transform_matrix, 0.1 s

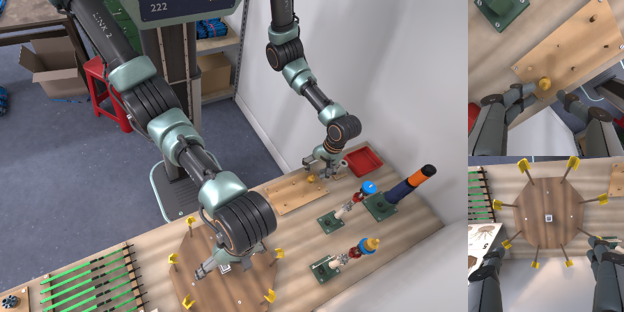R 611 -110 1038, 0 0 -100, 0 100 0, 126, tips 0 -75 146, 12 74 147, -12 74 147. L 441 329 856, 0 0 -100, -64 -77 0, 32, tips 0 25 146, 12 -24 146, -12 -24 147. Base. Camera 709 -212 1633, -47 32 -82, 44 89 9
right matrix: -1.000 0.001 -0.002 0.611 0.001 1.000 -0.001 -0.110 0.002 -0.001 -1.000 1.038; gripper: 0.126; thumb: 0.000 -0.075 0.146; index: 0.012 0.074 0.147; middle: -0.012 0.074 0.147
left matrix: 0.767 -0.641 0.004 0.441 -0.641 -0.767 0.001 0.329 0.003 -0.003 -1.000 0.856; gripper: 0.032; thumb: 0.000 0.025 0.146; index: 0.012 -0.024 0.146; middle: -0.012 -0.024 0.147
base: 0.000 0.000 0.000

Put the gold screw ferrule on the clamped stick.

right matrix: -1.000 0.001 -0.002 0.611 0.001 1.000 0.000 -0.110 0.002 0.000 -1.000 1.038
left matrix: 0.768 -0.640 0.004 0.441 -0.640 -0.768 0.001 0.330 0.003 -0.003 -1.000 0.844; thumb: 0.000 0.025 0.145; middle: -0.012 -0.024 0.146
